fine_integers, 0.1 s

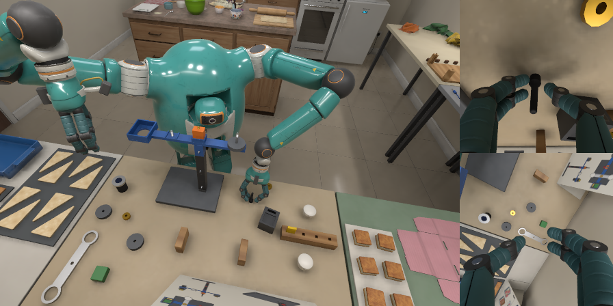R 335 -351 428, 21 0 -98, 98 0 21, 30, tips 0 -24 145, 12 23 146, -12 23 147. L 379 87 28, 19 -17 -97, 64 77 -1, 20, tips 0 19 145, 12 -18 147, -12 -19 146. Base. Camera 796 -199 805, -63 27 -73, 35 93 4
33490,-35068,42841,21049,21113,2254,2988,0,-2383,14515,1152,2305,14644,-1151,2324,14680,37945,8697,2759,9789,27322,-1389,2032,0,1929,14546,1152,-1760,14699,-1151,-1865,14638,0,0,0

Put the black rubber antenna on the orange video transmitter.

33475,-35075,42843,21052,21113,2252,3008,0,-2353,14508,1151,2316,14639,-1152,2253,14672,37947,8696,1559,9788,27300,-1389,1218,0,1429,14546,1152,-1160,14699,-1152,-1465,14638,1,6,-1
